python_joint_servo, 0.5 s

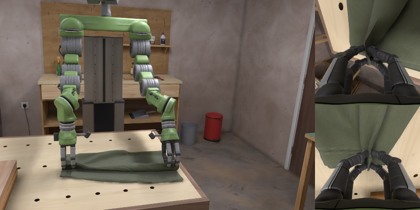R joints 3 35 33 26 36 -111 34, 668 -229 932, 5 0 -100, 100 -2 5, 1, tips 18 -3 147, 18 14 147, -18 11 147, -18 -6 146. L joints -1 38 22 34 23 -80 22, 767 186 938, 44 -1 -90, -90 2 -44, 1, tips 18 5 144, 18 -12 146, -18 -5 146, -18 11 144. Torso joints 782. Base. Camera 1783 -211 1478, -92 29 -25, 29 96 5
right.servo_j([0.053, 0.605, 0.578, 0.459, 0.625, -1.930, 0.592])
right.gripper.move(0.001)
right.move_thumb(0.018, -0.003, 0.147)
right.move_index(0.018, 0.014, 0.147)
right.move_middle(-0.018, 0.011, 0.147)
right.move_ring(-0.018, -0.006, 0.146)
left.servo_j([-0.014, 0.657, 0.389, 0.590, 0.401, -1.391, 0.386])
left.gripper.move(0.001)
left.move_thumb(0.018, 0.005, 0.144)
left.move_index(0.018, -0.012, 0.146)
left.move_middle(-0.018, -0.005, 0.146)
left.move_ring(-0.018, 0.011, 0.144)
torso.move(0.782)
base.move(0.000, 0.000, 0.000)

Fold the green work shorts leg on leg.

right.servo_j([0.053, 0.599, 0.600, 0.458, 0.636, -1.952, 0.603])
right.gripper.move(0.053)
right.move_thumb(0.018, -0.036, 0.146)
right.move_index(0.018, 0.036, 0.147)
right.move_middle(-0.018, 0.036, 0.146)
right.move_ring(-0.018, -0.037, 0.146)
left.servo_j([-0.014, 0.653, 0.406, 0.596, 0.408, -1.414, 0.395])
left.gripper.move(0.053)
left.move_thumb(0.018, 0.036, 0.147)
left.move_index(0.018, -0.035, 0.147)
left.move_middle(-0.018, -0.037, 0.147)
left.move_ring(-0.018, 0.036, 0.147)
